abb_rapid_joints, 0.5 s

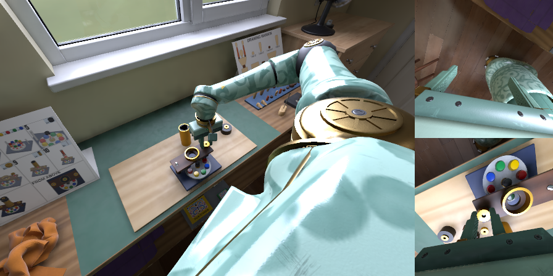R joints 85 77 -103 117 -129 81 -135, 380 -378 821, 0 0 -100, 42 91 0, 25. L joints -19 6 8 122 47 -116 35, 243 297 673, 0 0 -100, 0 -100 0, 110. Torso joints 295. Base. Head -52 49. Camera 130 -62 1327, 40 -52 -76, -79 -61 0
T_ROB_R: MoveAbsJ [84.7,77.3,-102.5,117.3,-128.9,80.7,-135.0], vmax, fine, tool0;
T_ROB_R: g_MoveTo 25.3;
T_ROB_L: MoveAbsJ [-19.3,5.6,7.5,122.2,47.2,-116.0,35.3], vmax, fine, tool0;
T_ROB_L: g_MoveTo 110.0;
Set_torso [295.1];
Set_base [0.0,0.0,0.0];
Set_head [-52.5,49.4];

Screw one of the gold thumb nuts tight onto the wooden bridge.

T_ROB_R: MoveAbsJ [80.7,77.2,-98.2,117.3,-129.9,81.9,-75.9], vmax, fine, tool0;
T_ROB_R: g_MoveTo 17.4;
T_ROB_L: MoveAbsJ [-19.2,5.6,7.5,122.0,47.1,-115.9,35.3], vmax, fine, tool0;
